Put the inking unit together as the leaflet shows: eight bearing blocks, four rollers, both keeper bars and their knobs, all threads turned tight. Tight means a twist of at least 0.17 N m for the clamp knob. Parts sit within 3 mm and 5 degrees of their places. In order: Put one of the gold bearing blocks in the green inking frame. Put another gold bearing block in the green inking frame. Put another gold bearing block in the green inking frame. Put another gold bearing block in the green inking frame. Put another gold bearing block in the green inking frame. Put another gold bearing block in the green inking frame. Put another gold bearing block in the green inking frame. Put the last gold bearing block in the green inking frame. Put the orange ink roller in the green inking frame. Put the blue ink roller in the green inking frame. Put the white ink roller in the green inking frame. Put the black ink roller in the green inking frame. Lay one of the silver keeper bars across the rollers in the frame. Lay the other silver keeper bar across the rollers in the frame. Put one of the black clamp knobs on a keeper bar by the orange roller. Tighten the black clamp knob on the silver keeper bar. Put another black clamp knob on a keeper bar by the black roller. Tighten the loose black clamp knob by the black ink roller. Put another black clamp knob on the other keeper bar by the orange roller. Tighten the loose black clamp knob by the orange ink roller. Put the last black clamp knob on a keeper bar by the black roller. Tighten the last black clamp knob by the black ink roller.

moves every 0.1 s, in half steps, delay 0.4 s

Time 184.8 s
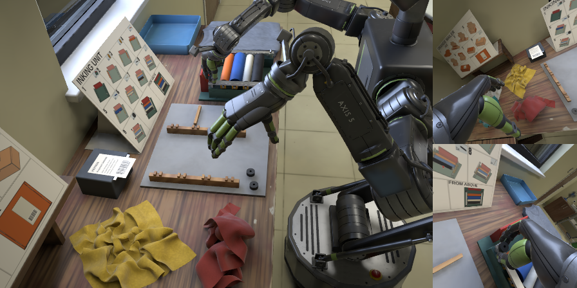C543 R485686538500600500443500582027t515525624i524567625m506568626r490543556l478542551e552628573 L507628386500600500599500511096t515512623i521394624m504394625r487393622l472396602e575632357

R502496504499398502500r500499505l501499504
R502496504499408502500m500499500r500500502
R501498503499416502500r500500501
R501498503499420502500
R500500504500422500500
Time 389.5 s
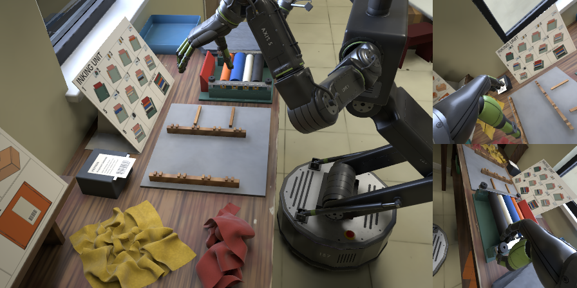C543 R543686586499600500428499430031t515524624i524569625m507570625r490541565l478539559e611627658 L487628459500600500600500490096t515512623i521394624m504394625r487393622l472396602e547633417

R500498500502392501500
R500500500502390501500
R500500500502394501500e413504450
R502498501502430501500
R503498502502472501500
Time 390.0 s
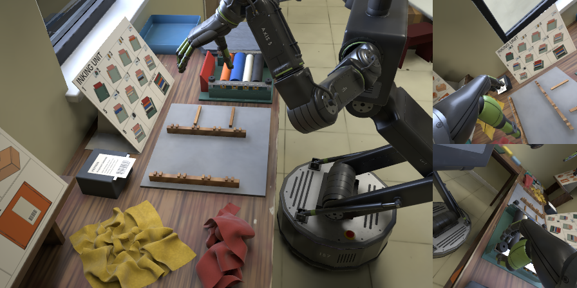C543 R543686586498600500503500400031t515524624i524569625m507570625r490541566l478539559e596640655 L487628459500600500600500490096t515512623i521394624m504394625r487393622l472396602e547633417

hold
hold
hold
R500498500
Rt500505500i500496500m500495500
